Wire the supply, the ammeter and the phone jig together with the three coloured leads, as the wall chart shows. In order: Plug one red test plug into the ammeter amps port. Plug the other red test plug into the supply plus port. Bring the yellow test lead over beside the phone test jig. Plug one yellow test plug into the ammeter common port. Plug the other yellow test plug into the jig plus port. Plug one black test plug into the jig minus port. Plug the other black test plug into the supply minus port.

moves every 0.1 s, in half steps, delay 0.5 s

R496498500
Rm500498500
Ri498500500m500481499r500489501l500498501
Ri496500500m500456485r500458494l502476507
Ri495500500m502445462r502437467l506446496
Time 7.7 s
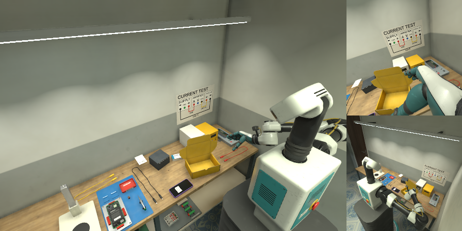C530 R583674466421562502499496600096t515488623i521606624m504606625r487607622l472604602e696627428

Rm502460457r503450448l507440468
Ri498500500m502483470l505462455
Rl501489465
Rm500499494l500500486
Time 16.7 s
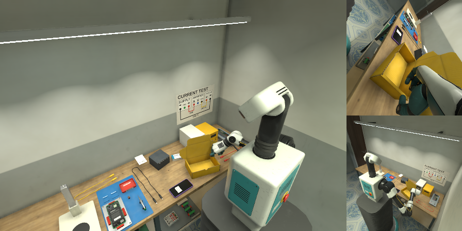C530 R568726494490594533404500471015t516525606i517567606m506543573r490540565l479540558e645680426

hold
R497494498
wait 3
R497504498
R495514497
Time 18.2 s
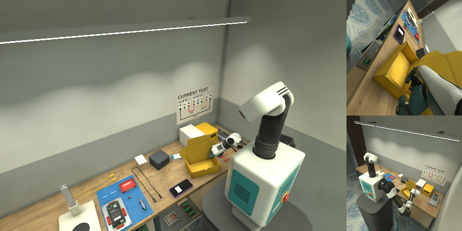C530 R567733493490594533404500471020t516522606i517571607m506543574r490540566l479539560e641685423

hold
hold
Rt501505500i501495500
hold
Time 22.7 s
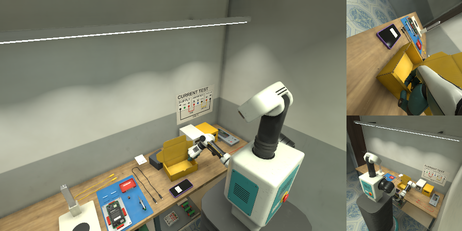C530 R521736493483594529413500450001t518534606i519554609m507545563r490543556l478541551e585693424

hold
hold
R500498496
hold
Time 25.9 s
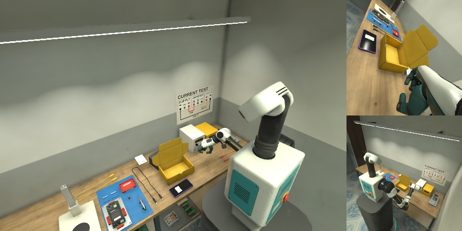C530 R550723498487599508401486507012t517528606i517566608m507543574r490540566l479539560e624689429

R554516530484536504500
R556516527482536506500
R557516525482536506500
R559520522482536506500
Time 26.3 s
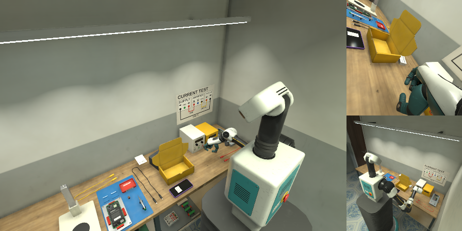C530 R562725505484599499407485532012t517528606i517566608m507543574r490540566l479539560e634683432

R560520520484534504500
R562520517484534504500
R562518514484534504500
R559520510482534506500
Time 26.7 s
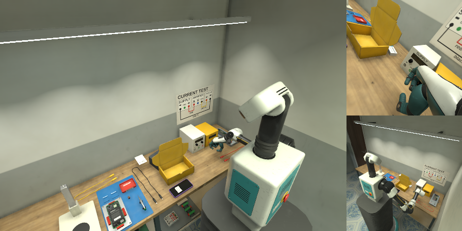C530 R573728511479597491418488556012t517528606i517566608m507543574r490540566l479539560e642678433

R554518507484532504500
R545514506486526503500
R531510503492518502500
R518504501496510502500
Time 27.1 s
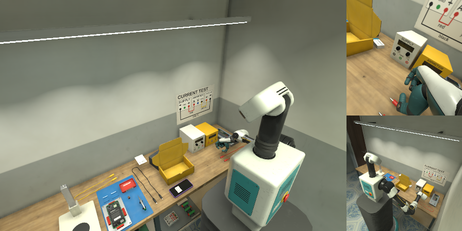C530 R585733514473595485434493575012t517528606i517566608m507543574r490540566l479539560e648674433

R508500498498504499500
hold
R498496499
R498498499
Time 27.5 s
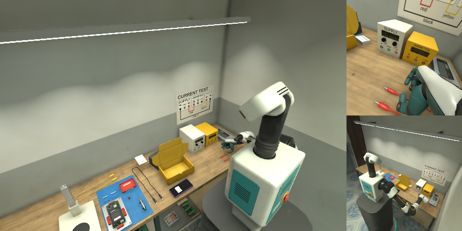C530 R594736516468593482448499585012t517528606i517566608m507543574r490540566l479539560e652671432

hold
R495502497
R488508497
R476520493
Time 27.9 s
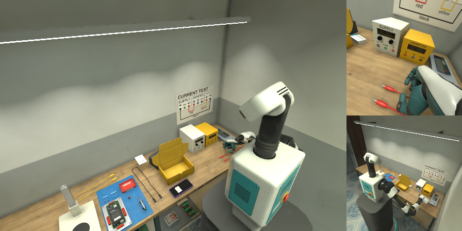C530 R596737516467593481451500587012t517528606i517566608m507543574r490540566l479539560e653670432

R464532490
R458542488
R461542488
R474534489
R487524490
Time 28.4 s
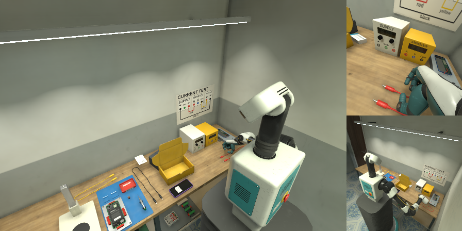C530 R594739515467593481451500587012t517528606i517566608m507543574r490540566l479539560e650673431

R498514492
R503508490
R503500490
hold
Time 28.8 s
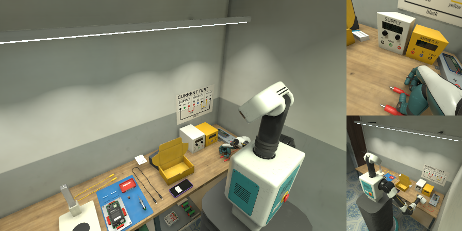C530 R587746514467593481451500587012t517528606i517566608m507543574r490540566l479539560e643680429

hold
Rt500499501
hold
Rt500504501i501495501
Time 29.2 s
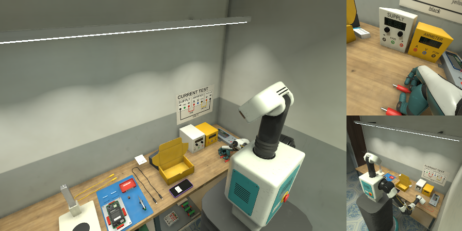C530 R587749512467593481450500587012t518528606i517566607m507543574r490540566l479539560e641682428

hold
Rt500504500i501495500
Ri500495500
Rt499502500i500495500
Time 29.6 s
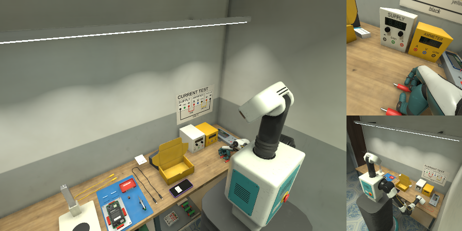C530 R587749512467593481450500587012t518528606i517566607m507543574r490540566l479539560e642682428

Rt499502500i500495500
Rt500503500i501495500
Rt500499500i500499500
Rt501506497i501494496m500500499r500500498l500501499
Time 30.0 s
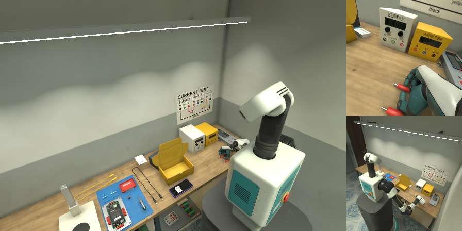C530 R587749512467593481450500587005t518532606i518560608m507543574r490540566l479539560e642682428

Rt501513492i502488491m500500497r500500497l500500497
Rt502518490i504484489r500500497
Rt501513493i502488492m500500497r500500497l501500497
Rt501509496i500491495m500500497r500500497
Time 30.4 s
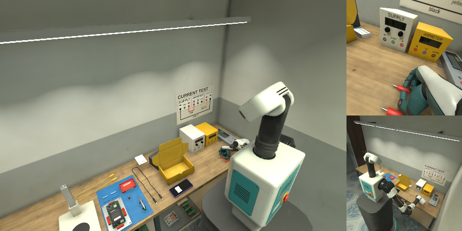C530 R587749512467593482450500587001t518533607i519556608m507543574r490540566l479539560e642682428

Rt501508496i502492496m500500497r500500497l501501498
Rt500506497i501494497m500500497r500500497l500500498
Rm500500497l500500498
Rt501507496i501492496m500500497r500501497l500500498
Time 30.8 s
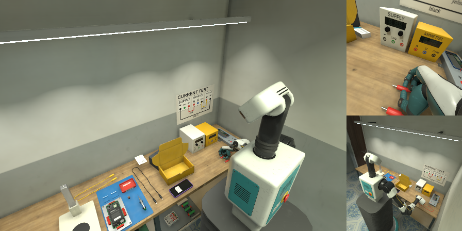C530 R587749512467593481451500587000t518535605i519555607m507543571r490540563l479539557e642682428

R498496499t500506497i501493497m500500497l500501498
R498488499m500501498
R499476497m500501498r499501499l500501499
R497462498500504500500t501506497m500501499l500501499
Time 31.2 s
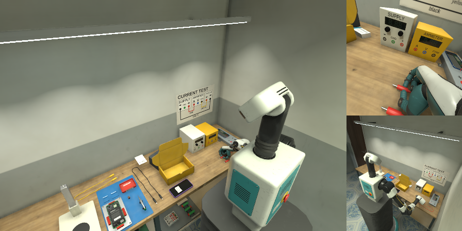C530 R587749512467593481451500587000t518535606i519556607m507543567r490540559l479539554e642682428

R495456501497510501500
R491464511496520502500r500502499l500501499
R489480514495530501500
R487492518495538501500
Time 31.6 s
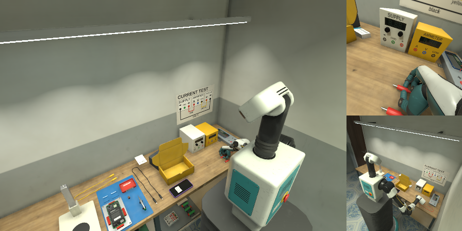C530 R587748512467593481451500587000t518535606i519556608m507544564r490541557l479540552e643681428

R486494519492540502500t501507496i502492495
R486496519492540502500t500506497i501493496
R485496521492540502500
R486496519493540500500t500507496
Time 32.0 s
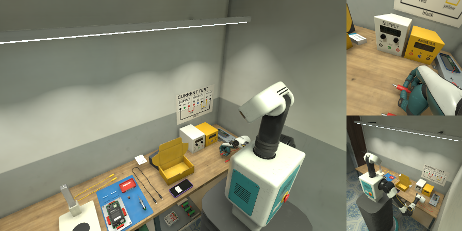C530 R586742513465592483459501591000t518535606i519556608m507545563r490542556l478542551e645679427

R488494521493540500500
R486494519495540501500t501506497
R485496521495540501500
R485496521492540502500
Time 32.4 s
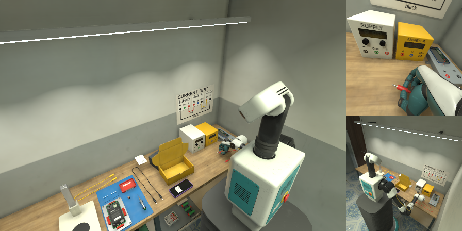C530 R583741518459591489488507599000t518535606i519556607m507545563r490543556l478542551e638685425

R485494521492540502500
R485496521492540502500
R485498521493540500500
R485498521493540500500
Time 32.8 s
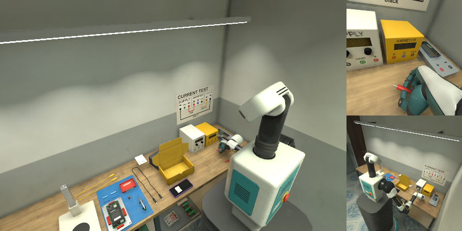C530 R581741522456590495512511599000t518535606i519556607m507545563r490543556l478542551e632688425

R483498520493540500500t501507496
R483498520492540502500
R483498520492540502500
R483498520492540502500t500506497
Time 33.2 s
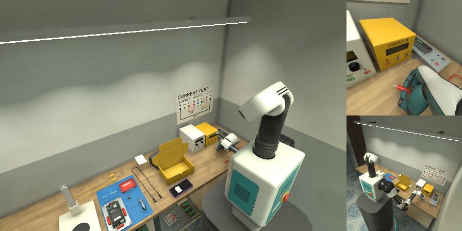C530 R578740527455589502538517591000t518535606i519556607m507545563r490543556l478542551e622691427

R483498520493540500500
R484496518493534500500
R487498513495528501500
R490498508496520500500
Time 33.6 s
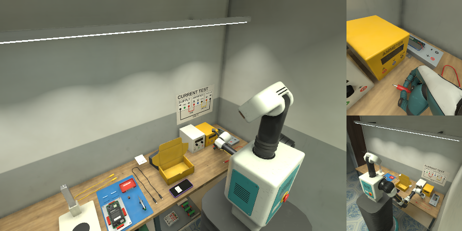C530 R575741532455589510563523574000t518535606i519556607m507545563r490543556l478542551e608691431

R495498504498514499500
hold
hold
R499496497
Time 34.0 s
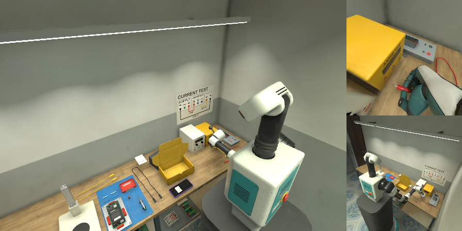C530 R572741536457589516579527556000t518535606i519556607m507545563r490543556l478542551e598688437

hold
hold
hold
hold
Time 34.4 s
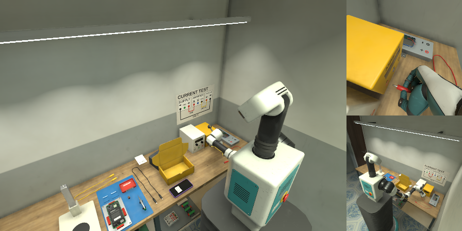C530 R571741537459589518582528550000t518535606i519556607m507545563r490543556l478542551e595687438

R499494497
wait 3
R493496503
R490496508502500501500
R487496511
